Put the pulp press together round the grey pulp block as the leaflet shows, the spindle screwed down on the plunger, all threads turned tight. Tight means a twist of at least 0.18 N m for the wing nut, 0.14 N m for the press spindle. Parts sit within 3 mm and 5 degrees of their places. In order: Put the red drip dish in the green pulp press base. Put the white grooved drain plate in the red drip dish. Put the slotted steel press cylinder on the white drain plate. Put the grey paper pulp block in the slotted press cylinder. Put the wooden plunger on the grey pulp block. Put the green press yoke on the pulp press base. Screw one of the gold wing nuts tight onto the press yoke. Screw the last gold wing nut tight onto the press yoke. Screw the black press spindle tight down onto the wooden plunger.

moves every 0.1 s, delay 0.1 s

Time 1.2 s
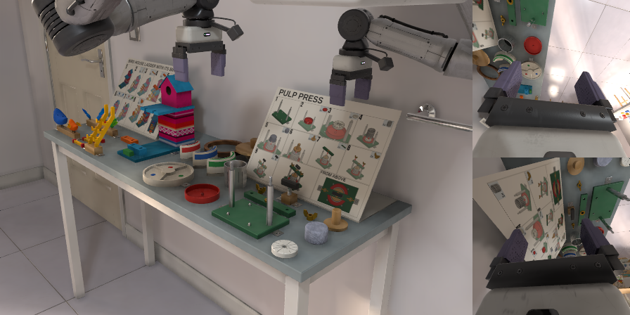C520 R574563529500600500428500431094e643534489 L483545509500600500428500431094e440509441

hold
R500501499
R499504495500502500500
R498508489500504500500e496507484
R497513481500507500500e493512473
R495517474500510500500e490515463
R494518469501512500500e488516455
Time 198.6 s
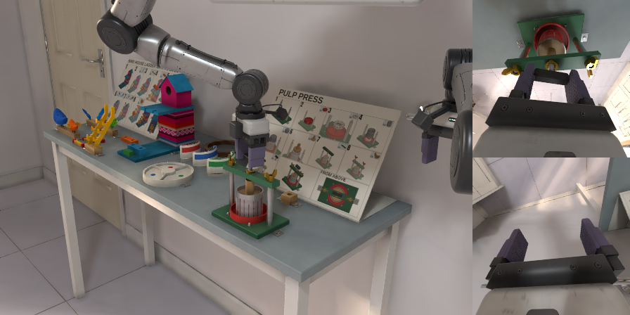C520 R608577451503600498438504578094e582543375 L512596509500600500543500410055e439517525

L501500500500510499500
L501500500500508499500
L501500500500507500500
L500500500500499500500
hold
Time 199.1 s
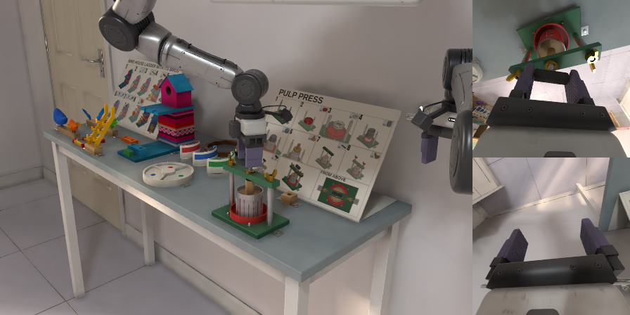C520 R607577451503600498438504578094e582543375 L512596509500600500528500404055e440516527

hold
hold
hold
L500500500500500500511
hold
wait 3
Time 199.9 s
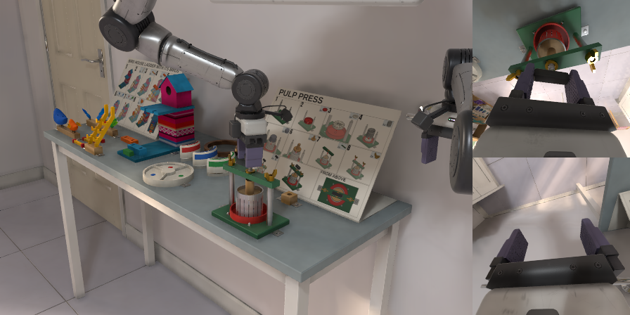C520 R608577451503600498438504578094e582543375 L512596509500600500529500404055e440516527

hold
hold
hold
L500493500
L500484500500500500528
L500471500
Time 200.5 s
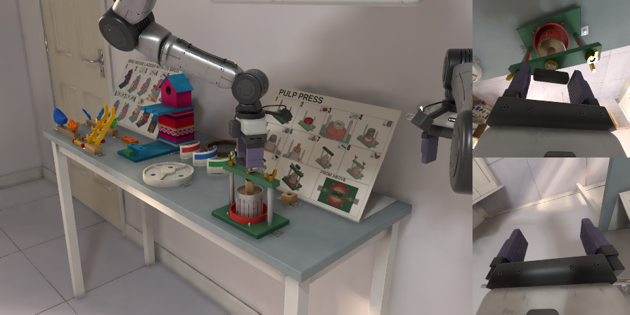C520 R608577451503600498438504578094e582543375 L512595509500600500529500404066e439516527

L501460500
L501453500
L501454500
L501466500
L500479500
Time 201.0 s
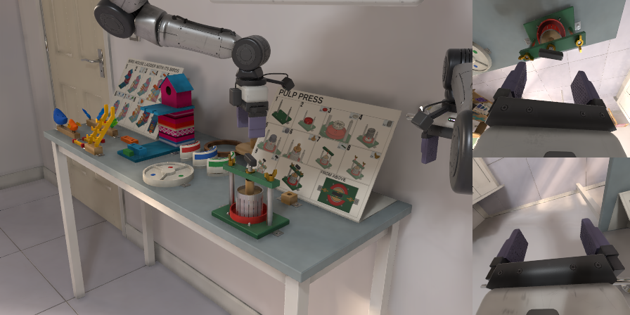C520 R608577451503600498438504578094e582543375 L512575509500600500529500404084e436508530

L500490500
hold
hold
hold
hold
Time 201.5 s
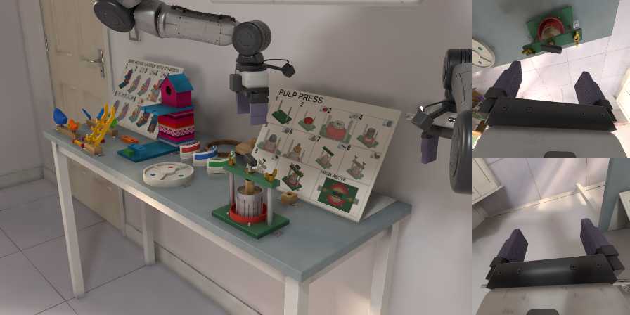C520 R608577451503600498438504578094e582543375 L513569509500600500529500404094e436506531

hold
hold
hold
hold
hold
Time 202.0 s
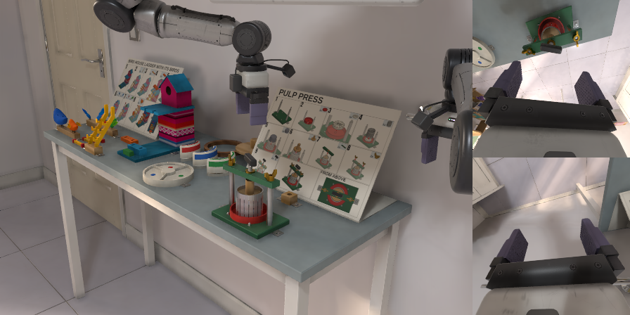C520 R608577451503600498438504578094e582543375 L512569509500600500529500404094e436506531

done
